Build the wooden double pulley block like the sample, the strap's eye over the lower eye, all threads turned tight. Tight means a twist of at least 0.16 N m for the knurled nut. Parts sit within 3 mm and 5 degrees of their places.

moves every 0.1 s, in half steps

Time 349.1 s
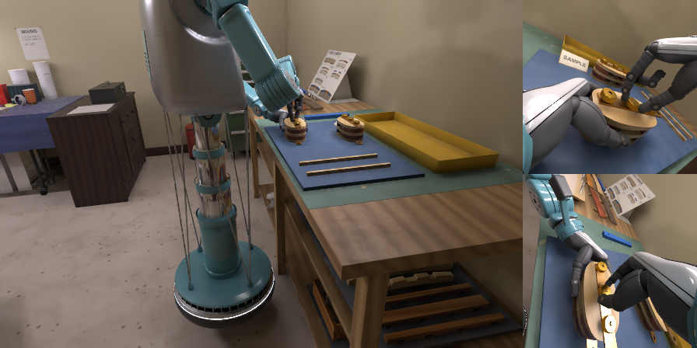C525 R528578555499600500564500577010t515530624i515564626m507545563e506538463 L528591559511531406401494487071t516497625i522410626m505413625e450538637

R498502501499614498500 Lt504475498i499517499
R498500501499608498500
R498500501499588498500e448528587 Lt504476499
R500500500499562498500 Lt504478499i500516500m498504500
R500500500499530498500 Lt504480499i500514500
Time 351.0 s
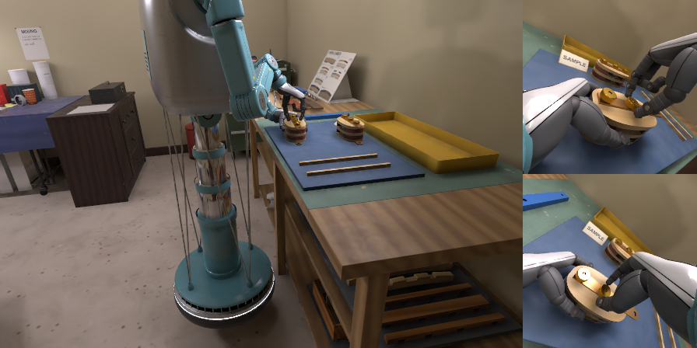C525 R528579555500600500600500499017t516524625i515570626m507543570e488549485 L527591559510531405401494487070t516497625i522410626m505413625e450538637

R498494501500468500500m500500504e525490468
R499492498500440500500
R500492497500412500500
R499494498500396500500
R499496498500388500500e588436415
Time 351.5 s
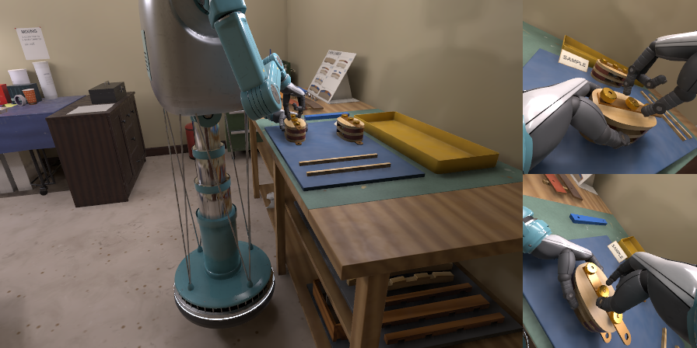C525 R528577555501600500588500548017t515524625i515570626m507543574e499542469 L527591559510531405401494487070t516497625i522410626m505413625e450537637

R502498499500388503500
R503500497500388503500
R504498499501388502500
R504498499503390503500
R506498500503392503500
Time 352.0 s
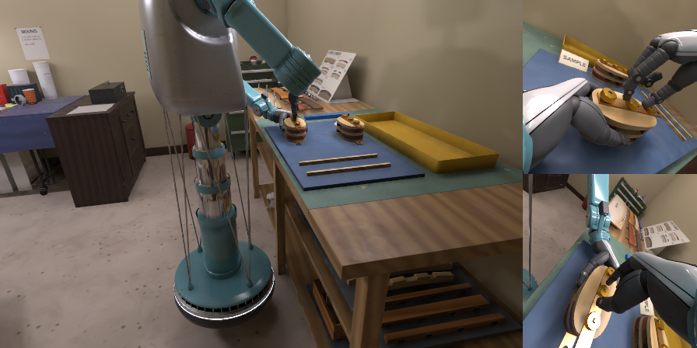C525 R528577554501600499504501600017t515524625i515570626m507543574e523523460 L527591559510531405401494487070t516497625i522410626m505413625e450537637

R504500502501392502500
R503500503500388500500
R503498503498388501500
R503498503500388503500
R501500504500386503500
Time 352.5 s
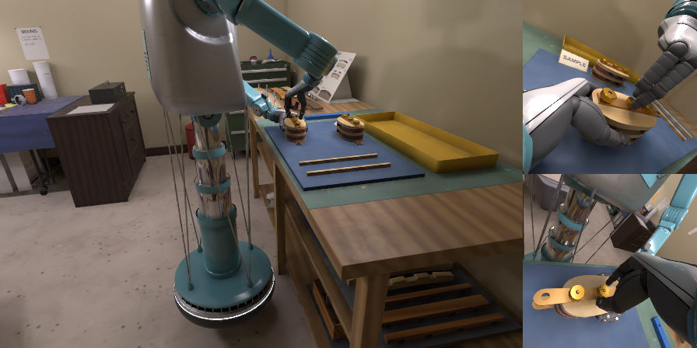C525 R529577554501600500418501557017t515524625i515569626m507543574e535517479 L527591559510531405401494487070t516497625i522410626m505413625e450537637

R501500504500386500500
R500500503499388498500
R498500501499388498500
R500500503499386498500 Lt505476498i499518499m498505500
R500500503499388498500e502464580
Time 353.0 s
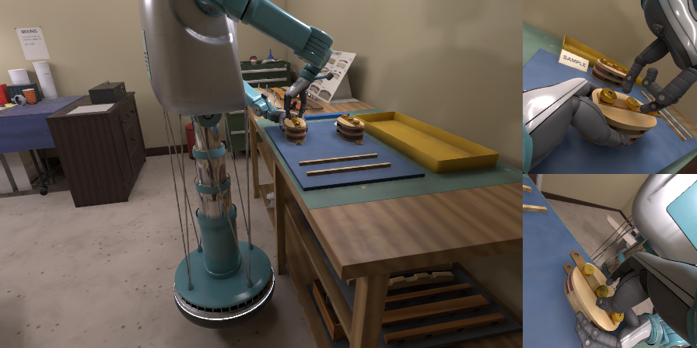C525 R528577555499600501414500449017t515524625i515569626m507543574e536512504 L527591559510531405401494487070t516497625i522410625m505413625e450537637

R498504501499388498500e504454570
R499508498499394498500e503456556 Lt505478499i499516500m498504500
R499508498500412500500e499472535 Lt504480499i500514500m498503500
R499506498500438500500 Lt504482500i500513500
R499504498500468500500 Lt504483500i500513500m498502500
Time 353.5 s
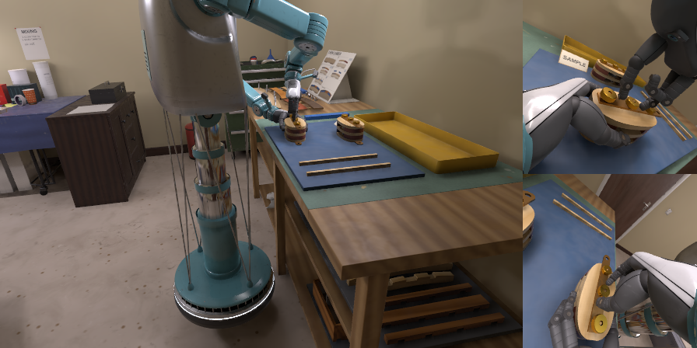C525 R528578555500600500482500402017t515524625i515569626m507543574e537504517 L527591559510531405401494487071t516497625i522410625m505413625e450537636

Lt504484500i499512500
Lt504483500i499513500
Lt504482500
Rt500505500i500495500
Rt500506500i500494500 Lt504481499i500514500m498503500
Rt500506500i500494500 Lt503480499i500515500
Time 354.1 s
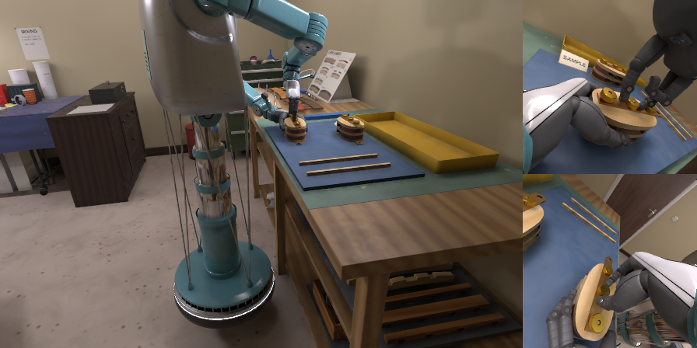C525 R528578555500600500486500401014t515526625i515567626m507543574e537504517 L528591559510531405401494487071t516497625i521410625m504412625e450537637

Rt500505500i500498500
Rt500504499i500495499 Lt503482500i500514500
Rt501507497i501491497m500500498 Lt504483500i499513500
Rt501511496i502487496m500500497
Ri502488497m500500497
R501500502500508500500m500500497 Li500513500
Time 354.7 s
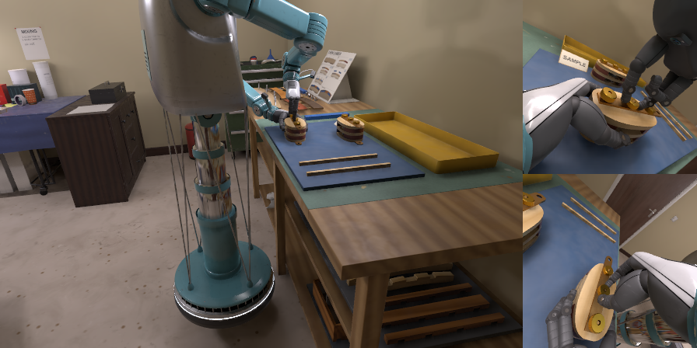C525 R528578555500600500486500401009t515529624i515564625m507543571e537504517 L528591559511531405401494487071t516497624i521410625m504412625e450537637

R501500502500530500500t501508498i501491498m500500497 Lt503483500
R503500500500558500500t501505499i501494498m500500497
R504500502500584500500t501504499m500500497
R504500502500602500500m500501498e509514455
R503500500500610500500t502505499
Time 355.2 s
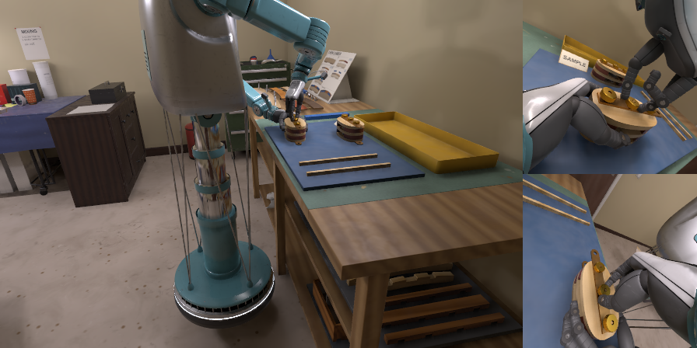C525 R528578555500600500433500425010t514529624i515565625m507544567e537507511 L528591559510531405401494487071t516497624i522410625m504412625e450537637

R504500499502612499500t502507499i501492498m500501499
R503500497502612499500t502508499i501491498m500500498e508514411
R503500497500612500500t502509498i501490497m500500498
R502500496501612502500t502510497i501489497m500500498
R500502497501612502500t503510497i502488497m500501498e492510389
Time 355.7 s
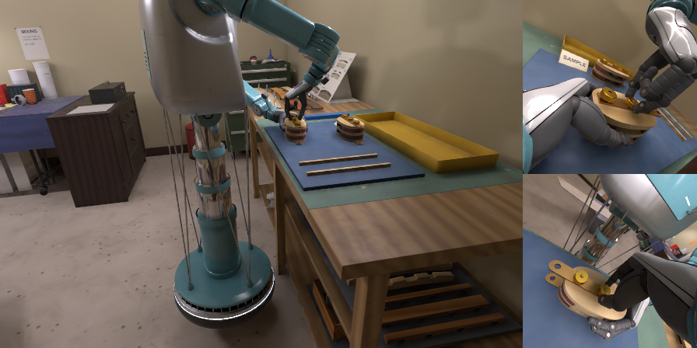C525 R528578555500600499402500519009t514530624i515565625m507544564e539511488 L528591559510531405401494487071t517497625i522410625m504412625e451537636

R500502497502612499500i502488497
R499500496502612499500
R497500497500610500500e463516408
R496500498501608502500e439546423
R496500498503608500500e413576438
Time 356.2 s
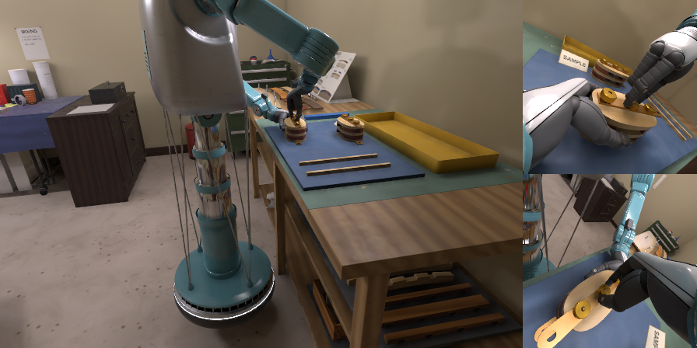C525 R528578555499600499464501593010t514530624i515565626m507545563e531516464 L528591559511531405401494487071t516497624i522410625m505412625e450537637

R496502498502610499500e402584460
R496500498499612498500 Lt503481500i500514500
R497500500499614498500
R497500500500614497500
R497500500500614497500 Lt503480499
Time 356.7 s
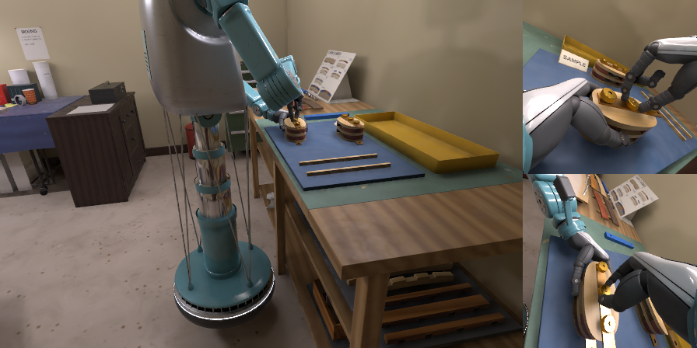C525 R528578555499600500561501579009t514530624i515565626m507545563e507537462 L527591559511531405401494487071t516497625i522410625m505412625e450538637

R498500501499614498500 Li499515500
R498500501499610498500 Lt503479499
R500500500497590497500 Lt503480499
R501500502499566498500e473514567 Lt504481500i500514500
R501498502499536498500 Lt504482500
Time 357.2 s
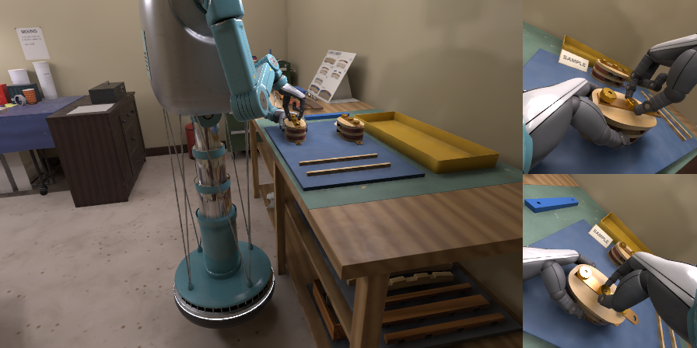C525 R528579555499600501600500509010t515530624i516564626m507545563e489548483 L527591559511531405401494487071t516497624i522410625m504412625e450538637

Rt502507499i500492498
Rt502504500i500495499m500499501
Rt502505499m500499502
R500500500m500499503 Lt503480499i499515500
hold
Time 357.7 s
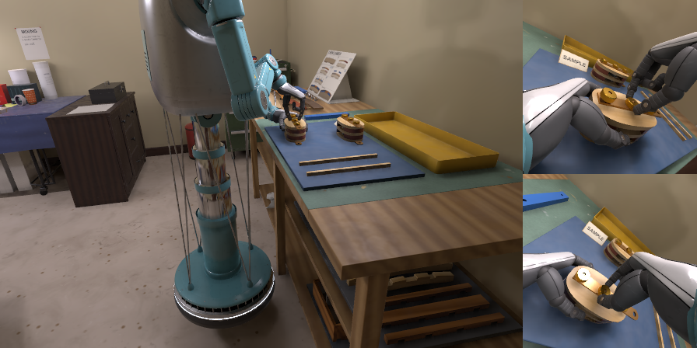C525 R528578555500600500600500499010t515529625i515564626m507544564e489548485 L527591559510531405401494487071t516497625i522410625m505412625e450537637

Rt501502500i500498500m500500501
Rt500499500i500500499m500500498 Lt504481500
Ri500501500
Rt500498500i500502500 Lt504483500i500514500
Rt500498500i500502500
Rt500496500i500503500 Lt504480499i500515500
Ri500503500m500500503
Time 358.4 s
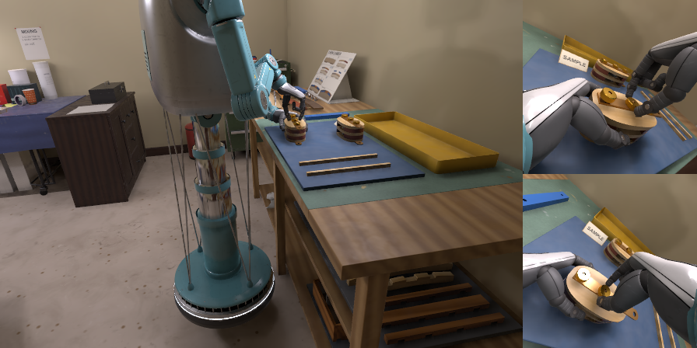C525 R528578555500600500600500499016t515525625i515568626m507544564e489548485 L527591559510531405401494487071t516497625i522410625m505412625e450537637

Rt500498500m500500506
hold
Rm499500506 Lt504482500i499514500
R500498500500486500500m499500502
R497494500500460500500m499500502
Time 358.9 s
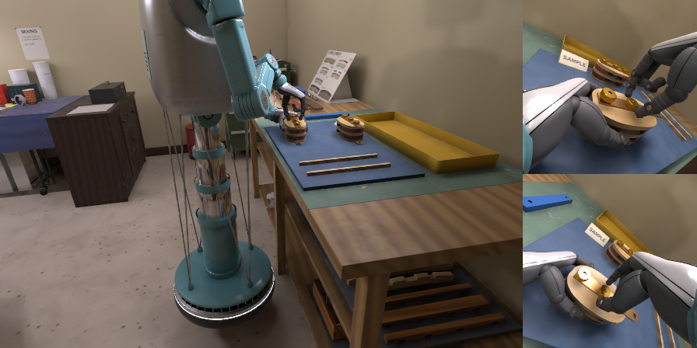C525 R528578555500600500600500507018t515524625i515570626m506544571e489548484 L527591559510531405401494487071t516497625i522410625m504412625e450537637

R499492498500430500500t500501500m500500502e546478431 Lt504483500
R499492498500406500500e568462410 Lt504482500
R500494497500392500500m500500502e579446408 Lt504481499
R500496497501388502500m500500502
R502498499500388503500
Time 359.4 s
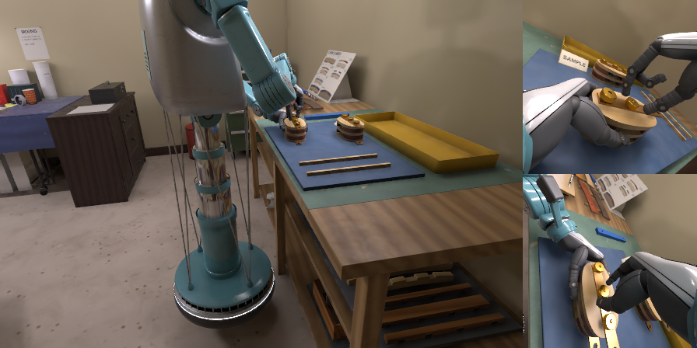C525 R527577554500600499556500583017t515525625i515570626m506543574e506537463 L527591559510531405401494487071t516497624i522410625m504412625e450538637

R503500500500388503500 Lt504482500
R504500499501390502500 Lt504483500i500513500
R504498499501392502500 Lt503484500i500512500m498502500
R506498500501392502500 Lt503485500
R507498502501390502500
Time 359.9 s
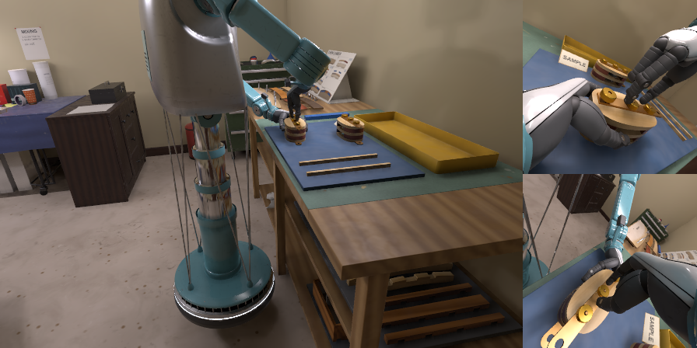C525 R528577554501600499460501592017t515525625i515570626m506543574e527520462 L527591559511531406401494487071t516497624i522410625m504412625e450538637

R505500503501388502500
R501498504500386503500
R500498503498386501500
R500500503500388500500
R501500504500388500500
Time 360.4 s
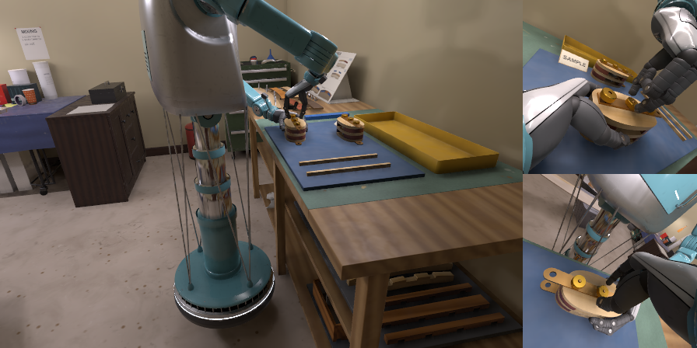C525 R528577555500600501401500513017t515525625i515570626m506543574e536516486 L528591559511531405401494487071t516497624i522410625m505412625e450538637

R501500504499386498500
R500500503499386498500
R500500503499388498500e500468587
R498502501499388498500e501460575
R500504500499388498500e501460565
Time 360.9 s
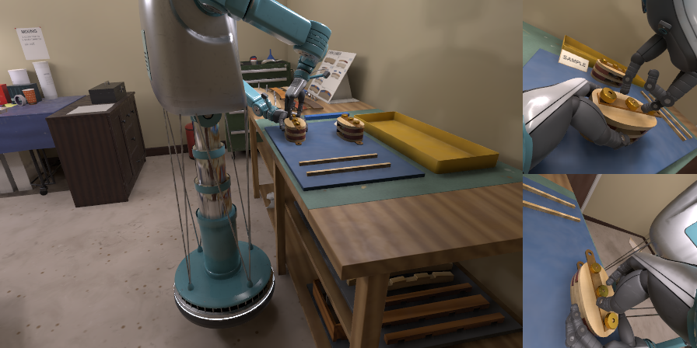C525 R528577555500600500439500421017t515525625i515570626m506543574e537509509 L528591559510531405401494487071t516497624i522410625m504412625e450537637

R499508498500400500500e502464548
R499508498500420500500e500474531
R499506498500446500500
R499504498500476500500
hold
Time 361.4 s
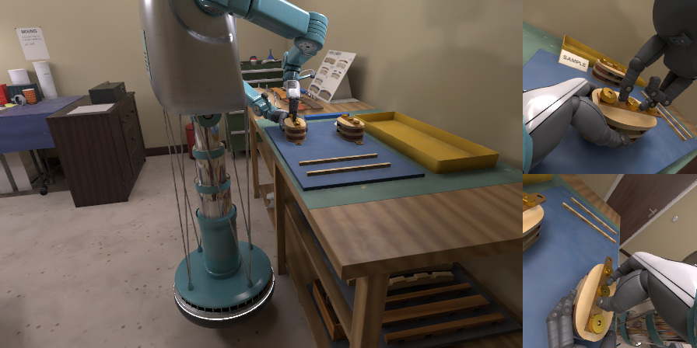C525 R528578555500600500486500401017t515525625i515570626m506543574e537503517 L527591559510531405401494487071t516497624i522410625m504412625e450537637

hold
R500500500
Rt500505500i500493500
hold
Rt500505500i500493500
Rt500501500
Rt500504499i501494498m500500499
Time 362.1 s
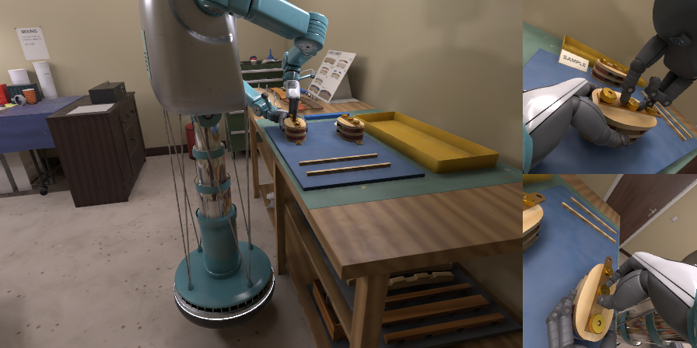C525 R528578555500600500486500401011t515528625i515565626m506543574e537503517 L528591559510531405401494487071t516497624i522410625m504412625e450537637

Rt501508498i502490497m500500497
Rt501511497i502488496
Rm500500497
R501500502500514500500t501511497m500500497
R501498502500538500500m500500497
R503498503500566500500m500500497
R503500503500590500500
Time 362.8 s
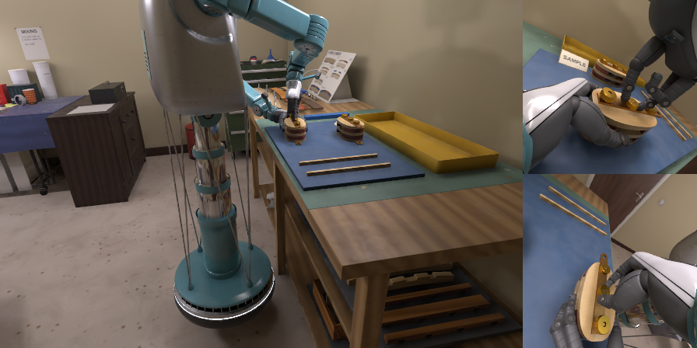C525 R528578555500600500468500405009t515529624i515564626m506544569e537505515 L528591559510531405401494487071t516497624i522410625m504412625e450537637

R504500502500606500500m500500497e509514453
R503500500500612500500
R503500500500612500500i502487497m500500497
R502500499500612500500e509514408
R503500497502612499500
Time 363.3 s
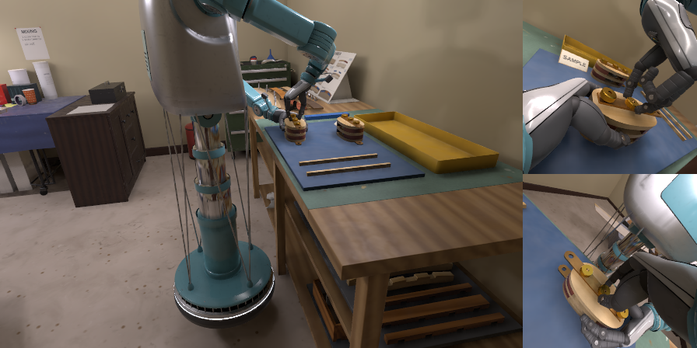C525 R528578555500600499403500474009t515530624i516564626m507544565e539510498 L528591559510531405401494487071t516497624i522410625m504412625e451537637

R503500497502612499500m500501498
R502500496503612500500
R502500496501612502500e483502394
R499500496500612500500
R497502497500610500500e460520413
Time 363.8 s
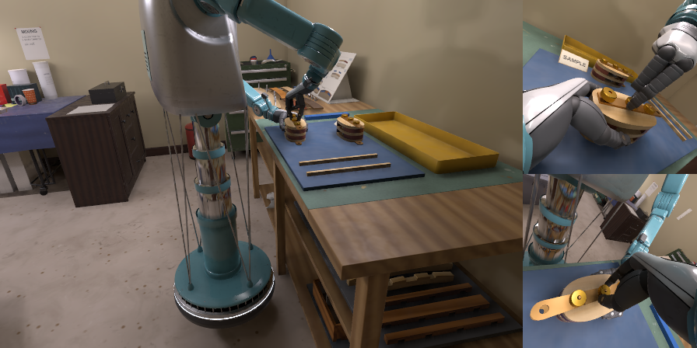C525 R528578555500600499436501576009t514530624i516564626m507545563e536511471 L528591559510531405401494487071t517497624i522410625m504412625e450537637

R496502498502608499500e431558425
R497500497502608499500e407582443
R497502497500612500500t503510498i501487496
R497502497499614498500e406578491 Lt504485500i499512500
R499500498500614497500
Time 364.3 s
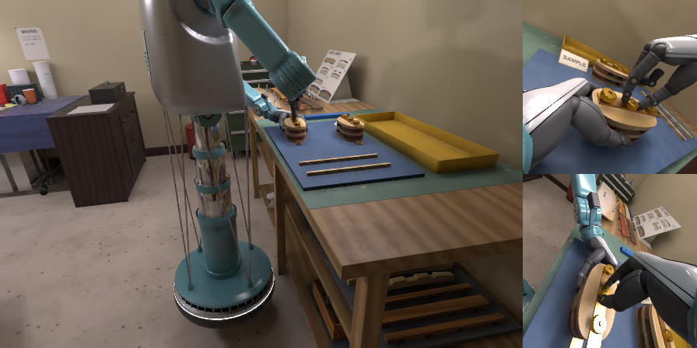C525 R528578555499600500530501595009t514530624i515564626m507545563e515529459 L527591559511531405401494487071t516497624i522410625m504412625e450537636

R499500498500614497500
R497500500499614498500
R498500501499614498500
R498500501499604498500e427546596
R498500501499584498500
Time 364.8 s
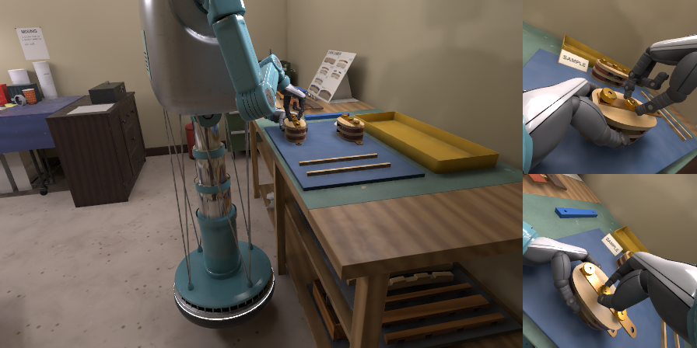C525 R528578555499600501597501525009t515530625i515564626m507545563e492547477 L527591559511531405401494487071t516497624i522410625m504412625e450537636

R498498501499558498500e481512558
R498498501499528498500
hold
hold
hold
hold
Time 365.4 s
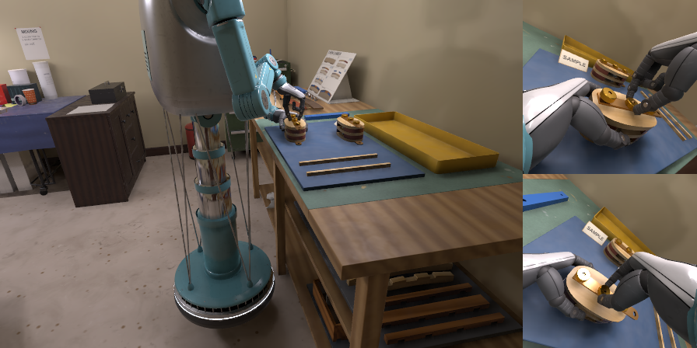C525 R528578555500600500600500499009t515529625i515564626m507545563e489548485 L527591559510531405401494487071t516497624i522410625m504412625e450538637

hold
R500498503
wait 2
Rt502508498i501490497
Rt501503499i501496499
Rt500499500i500501500
Rt500499500i500501500
Rt500498500i500501500
Rt500498500i500502500
Rt500495500i500505500m500500501
Rt500497500i500504499m500499505
